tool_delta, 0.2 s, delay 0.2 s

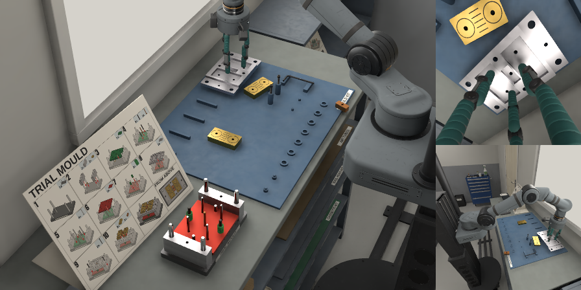R 41 1274 1798, 0 100 0, -47 0 -88, 53. Base. Camera 1331, 0 67 74, 100 1 0

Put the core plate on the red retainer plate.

R500500511500500500500
